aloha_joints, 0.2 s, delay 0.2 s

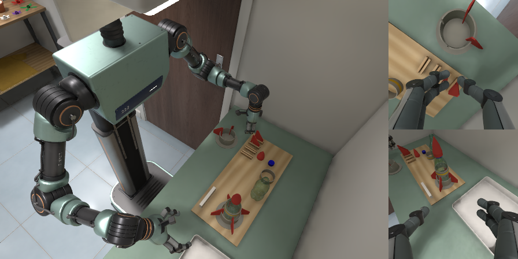R joints -1 32 119 60 -79 54, 481 -212 218, 39 55 -74, 82 -58 0, 90, tips 0 -54 145, 12 53 147, -12 53 147. L joints 0 37 104 38 -100 -48, 422 403 113, 2 0 -100, -55 83 -1, 14, tips 0 16 146, 12 -14 146, -12 -15 147. Torso joints 816. Base. Camera 633 -385 1060, -35 51 -79, 80 61 3
[0.004, 0.646, 1.814, 0.655, -1.743, -0.837, 0.11, 0.000, 0.016, 0.146, 0.012, -0.014, 0.146, -0.012, -0.015, 0.147, -0.018, 0.553, 2.070, 1.051, -1.380, 0.945, 0.72, 0.000, -0.054, 0.145, 0.012, 0.053, 0.147, -0.012, 0.053, 0.147, 0.816, 0.000, 0.000, 0.000]

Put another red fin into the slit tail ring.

[0.168, 0.539, 1.649, 0.545, -1.793, -1.490, 0.11, 0.000, 0.017, 0.146, 0.012, -0.014, 0.146, -0.012, -0.015, 0.147, -0.020, 0.555, 2.073, 1.053, -1.378, 0.946, 0.72, 0.000, -0.055, 0.145, 0.012, 0.053, 0.147, -0.012, 0.053, 0.147, 0.816, 0.000, 0.000, 0.000]
